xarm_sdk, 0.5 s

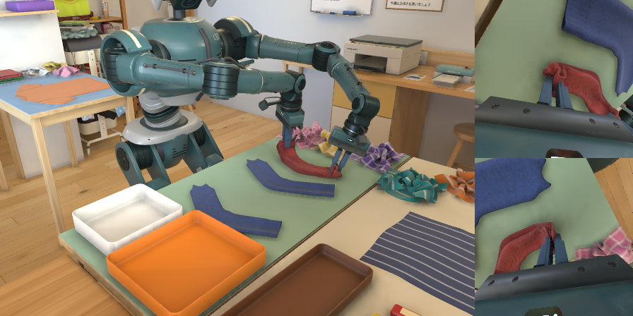R 329 165 57, -11 6 -99, -86 49 12, 6. L 510 173 18, -23 -22 -95, -84 -44 31, 9. Base. Camera 1040 -816 565, -62 66 -42, 73 69 -1
right.set_servo_cartesian([329.3, 164.8, 56.9, 172.8, 0.0, -119.6])
right.set_gripper_position(46)
left.set_servo_cartesian([510.3, 173.1, 18.5, 162.1, -4.7, -60.9])
left.set_gripper_position(67)
base.move(0.0, 0.0, 0.0)

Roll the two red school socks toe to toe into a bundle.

right.set_servo_cartesian([355.3, 150.3, 71.1, 165.3, -0.2, -120.1])
right.set_gripper_position(0)
left.set_servo_cartesian([512.1, 174.0, 20.8, 154.4, -7.2, -59.6])
left.set_gripper_position(47)
base.move(-0.2, -0.2, 0.0)
